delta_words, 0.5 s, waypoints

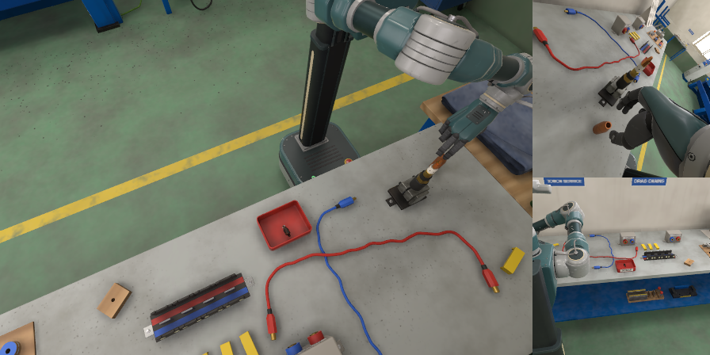R 493 675 428, -1 100 -1, -81 -1 -58, 43, tips 15 18 124, 23 76 126, 7 76 125, -10 40 66, -22 39 60. Base. Camera 1608, -3 89 46, 100 3 0

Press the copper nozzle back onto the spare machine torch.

R right 2 down 21 away 2 tipaway 0 open 5t500497500i500502500m500502500r500500501l500500500 B500500500
